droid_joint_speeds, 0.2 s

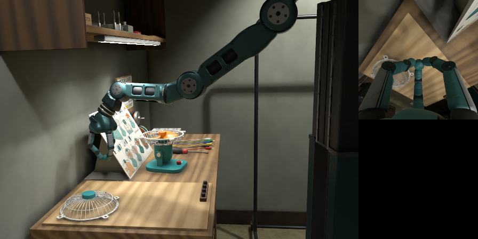R joints 17 47 45 19 -56 150, 665 -145 130, 0 0 -100, -99 -14 0, 19, tips 0 -16 152, 17 10 152, -15 9 152. Torso joints 817. Base. Camera 383 1102 495, 1 -98 -19, -100 0 -3

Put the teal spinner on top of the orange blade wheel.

[0.10, -0.12, 1.16, -0.02, -1.07, 0.18, 0.97, 0.000, 0.000, 0.000, -0.005, -0.005, -0.005, 0.006, -0.005, -0.006, 0.000, 0.000, 0.000, 0.00]
